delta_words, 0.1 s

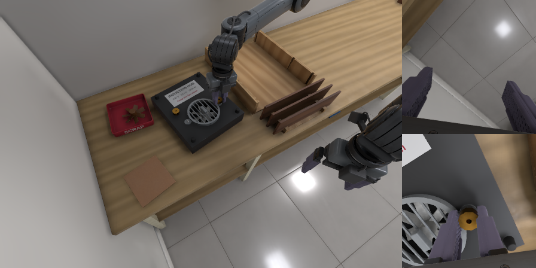R 64 549 491, 0 100 0, 94 0 33, 24. L 316 467 160, 0 100 0, 90 0 -43, 94. Base. Camera 628, -1 85 52, 100 1 0

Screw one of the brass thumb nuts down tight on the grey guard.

R down 1 away 2 cw 29 close 24 L right 0 B500500500
